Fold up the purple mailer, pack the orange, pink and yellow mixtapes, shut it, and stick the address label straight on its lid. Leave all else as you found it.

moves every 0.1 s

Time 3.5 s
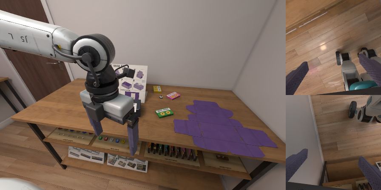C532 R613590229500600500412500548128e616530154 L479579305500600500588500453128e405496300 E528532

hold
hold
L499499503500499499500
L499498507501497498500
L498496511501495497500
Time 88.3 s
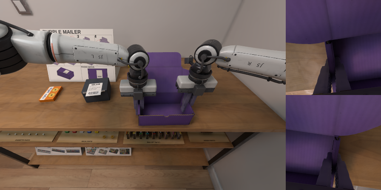C543 R549601332500600500600500502008e605530282 L497604330500600501600500502009e427520305 E506543

hold
hold
R500500500500501500500
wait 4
L500500500500500500521
hold
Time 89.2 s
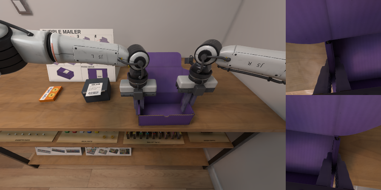C543 R549601332500600500600500502008e605530282 L497604330500600501600500502009e427520305 E506543

hold
hold
hold
hold
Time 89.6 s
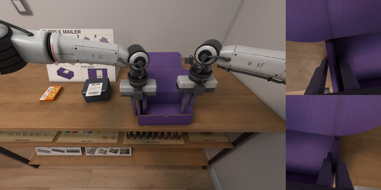C543 R549601332500600500600500502008e605530282 L497604330500600500600500502030e427520305 E506543

L500495500
L499474500
L498454498500501499470
L502448489504505497500
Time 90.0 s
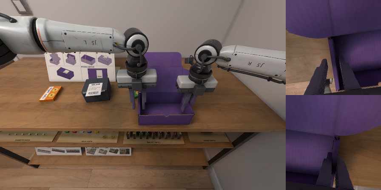C543 R549601332500600500600500502008e605530282 L496593330501600501600499502030e425516304 E506543

R500500500 L508454479509510494500
L516465469517517490500
L526476465522522488500e482480485
L542487475524523489500e503484493
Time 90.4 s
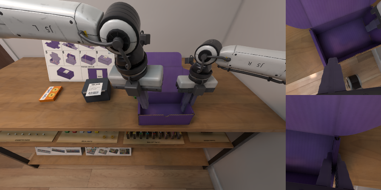C543 R549601332500600500600500502008e605530282 L506576317520594527595488472000e417506298 E506543

L555494488525522491500e524490502
L562498497525521493500e537494507
L561500501523518494500e544497507
L554503504519514495500e543502506
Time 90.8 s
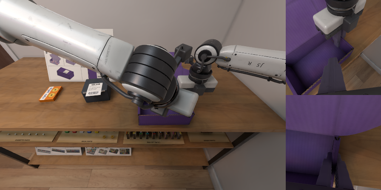C543 R549601332500600500600500502008e605530282 L531575315539578549582495442000e432502299 E506543

L547506508515509496500
L542511514509505498500
L536514518
L521510513
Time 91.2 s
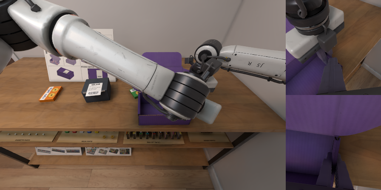C543 R549601332500600500600500502008e605530282 L547579320544571555577500437000e448506301 E506543

L506504505
L500501502
hold
hold
hold
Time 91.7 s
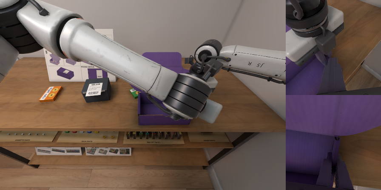C543 R549601332500600500600500502008e605530282 L548580321544571555578500437000e450507302 E506543

hold
L499500501
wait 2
R500500500500500500505 L501501500
R500502500 L502507501
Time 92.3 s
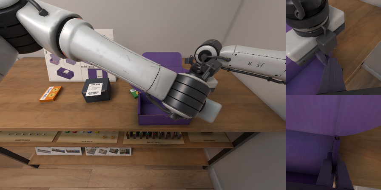C543 R549601332500600500600500502008e605530282 L548580321544571555578500437000e449508302 E506543

R500505500 L502514503
R500507500 L501516502
R500509500 L500514501
R500512500 L499518501
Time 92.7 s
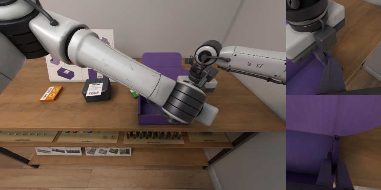C543 R549601333500600500600500502009e605530283 L549584323545570556578500437000e451510303 E506543

R500513500 L499522501499500501500
R500511500500500500505 L499520501
R500510500
hold
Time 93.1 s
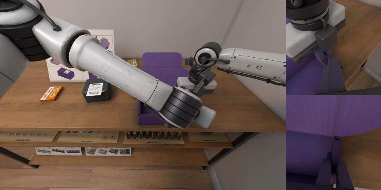C543 R550602333500600501600500501009e606531283 L549585323547568557578500437000e451512304 E506543

hold
hold
hold
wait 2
R500505499498500500521 L489496494496499503500
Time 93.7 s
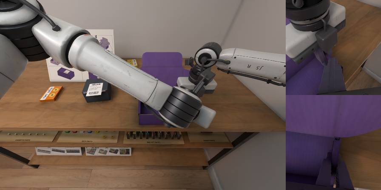C543 R550603333500600501600500501009e606531283 L549585323547568557578499437000e450512304 E506543

R500501499 L478476488494497501500
R500500500 L467472490489490495500
R500496499 L461482495484483489500
R500475500 L459491499481479487500e454502498
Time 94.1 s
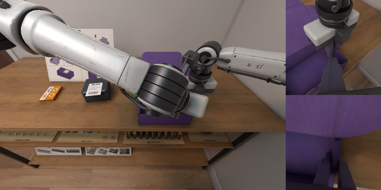C543 R549602332500600500600500502026e605530282 L536576318545573552585484450000e436507302 E506543

R501452500500498500500 L459494500480478488500
R505446495500492500500 L459494499481477488500
R511454490500484499500 L459496499481477488500
R517470487500477499500 L460496499481477489500
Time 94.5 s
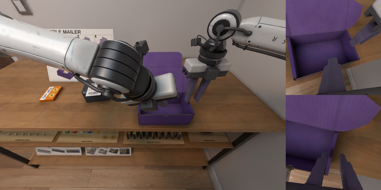C543 R552581330500600500599500514030e607522279 L518574318543579545590457489000e415511299 E506543

R521483485499472500500 L460495499482477490500
R522490483499470500500 L460495500482477491500e461506481
R522491483500470500500 L459495500482476491500
R522492484499470499500 L459495500482476491500
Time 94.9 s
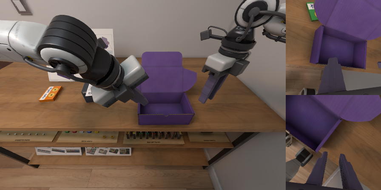C543 R560575324500600501587500550030e615521272 L502571318541583538581448527000e397514291 E506543

R521492484499470499500 L460495500482476492500
R521492484499470500500e516500481 L460496500482475493500
R522492483500470500500 L460495499483475494500
R522492483500470500500 L460495499483474494500
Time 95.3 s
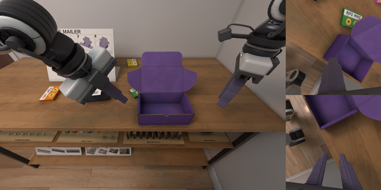C543 R570571316500600501551500586030e622522264 L483569317539587529552453571000e384519280 E506543

R521492484499471500500 L460495500483474495500
R519493486499474499500 L460495500483474496500e482504477
R516494488500478499500 L460495500484474496500e484504477
R509496493499487499500 L460495499484474496500e486506479
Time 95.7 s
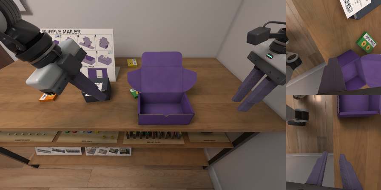C543 R579568310500600501513499599030e627524256 L465566317536591521515472595000e375522270 E506543

R503499498499496500500 L459495500484474497540
L454497504484474499540
L451499508485476501540
L448505517490484504540
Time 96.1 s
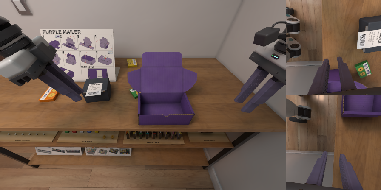C543 R580568309500600500510500600030e627524256 L445565318533594512477495597032e370525262 E506543

L447512527494493506540
L447516532497500508540
L449518535499503509540e505498510
L449518536499505509538e507496513
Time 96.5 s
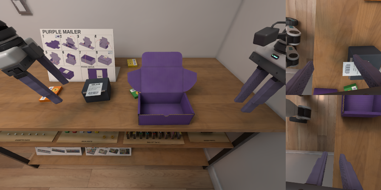C543 R580568309500600500510500600030e627524256 L422571331523597507472499596110e371527264 E506543

L449517536499505509500e509497516
L449518536499505509500e511498519
L449518537500505508500e513497521
L449518537499505509500
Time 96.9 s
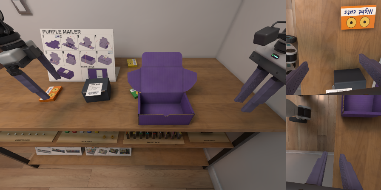C543 R580567309500600500510500600030e627524256 L403577344514599504478500598128e376525272 E506543

L450517536499505509500
L457515532499505508500
L462513527500504507500
L468511524500503506500
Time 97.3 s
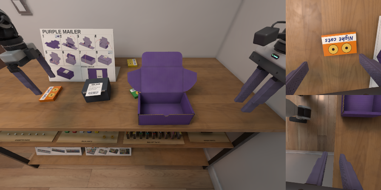C543 R580567309500600500510500600030e627524256 L381584359504600500485501599128e386526285 E506543

L480507516500502505500
L494503507501502503500
L499500503
hold
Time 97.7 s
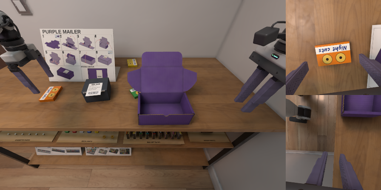C543 R580567309500600500510500600030e627524256 L376586363501600500487500599128e391526290 E506543

hold
hold
hold
L500500499
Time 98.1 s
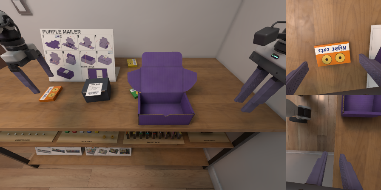C543 R580567309500600500510500600030e627524256 L376586363500600500487500599128e391526290 E506543

hold
hold
hold
L499515501
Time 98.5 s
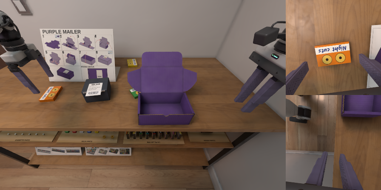C543 R580568309500600500510500600030e627524256 L376586363500600500487500599128e391526290 E506543

L498530501
L498535501
L499531501
L500525500
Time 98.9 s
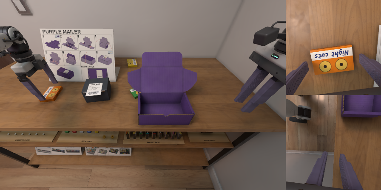C543 R580567309500600500510500600030e627524256 L375599363500600500487500599128e390532290 E506543

L500519500
L500511500
hold
hold
L500500500500500500460
